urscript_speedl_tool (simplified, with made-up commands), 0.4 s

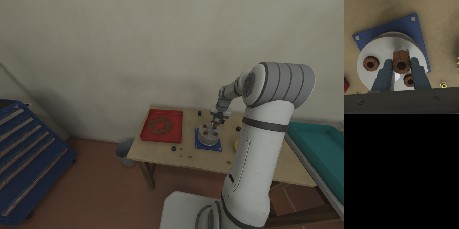R 293 552 532, 0 100 0, 93 0 -37, 28. Base. Head 10 42. Camera 703, 0 67 74, 100 0 0

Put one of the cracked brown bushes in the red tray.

speedl(in_tool([0.003, -0.083, -0.052, 0.00, 0.00, -0.10]), a=5)
rq_move(254)
set_base([0.000, 0.000, 0.000])
set_head([0.00, 0.00])
